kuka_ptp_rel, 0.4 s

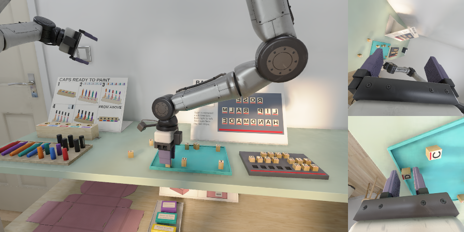R joints 12 26 -96 96 10 -69 -4, 106 -78 841, 0 0 -100, 99 11 0, 32. L joints -42 11 40 136 92 -74 23, 224 327 1194, 62 -66 -42, 27 -32 91, 94. Torso joints 723. Base. Camera -434 -331 1151, 89 38 -27, 39 -92 0

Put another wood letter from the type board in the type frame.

R: PTP_REL {A1 -0.17, A2 -0.43, A3 0.03, A4 -1.43, A5 -0.06, A6 0.98, A7 -0.15}
R: GRIP(8.8)
